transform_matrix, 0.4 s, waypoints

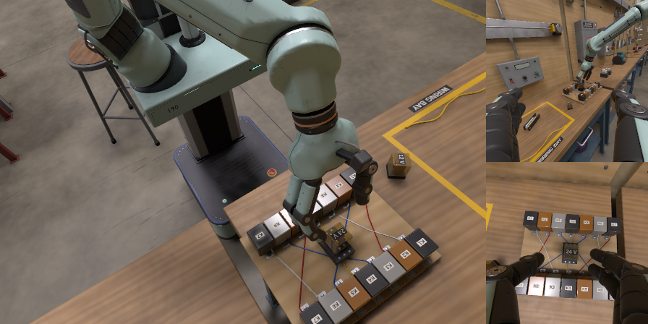R 734 -56 1022, 40 0 -92, 1 -100 0, 81, tips 0 -53 177, 15 51 178, -15 51 178. L 436 377 1204, 72 -67 -15, -69 -72 -9, 152, tips 0 92 177, 15 -91 178, -15 -91 178. Camera 881 -257 1513, -55 20 -81, 51 85 -13
right matrix: 0.917 0.011 0.399 0.734 0.010 -1.000 0.005 -0.056 0.399 0.000 -0.917 1.022; gripper: 0.081; thumb: 0.000 -0.053 0.177; index: 0.015 0.051 0.178; middle: -0.015 0.051 0.178
left matrix: 0.047 -0.689 0.723 0.436 -0.170 -0.719 -0.674 0.377 0.984 -0.091 -0.150 1.204; gripper: 0.152; thumb: 0.000 0.092 0.177; index: 0.015 -0.091 0.178; middle: -0.015 -0.091 0.178

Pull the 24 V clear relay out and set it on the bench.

right matrix: 0.917 0.003 0.399 0.743 0.003 -1.000 0.001 -0.063 0.399 0.000 -0.917 1.005; gripper: 0.064; thumb: 0.000 -0.043 0.177; index: 0.015 0.042 0.178; middle: -0.015 0.041 0.178
left matrix: 0.047 -0.689 0.723 0.436 -0.169 -0.719 -0.674 0.377 0.984 -0.091 -0.150 1.204
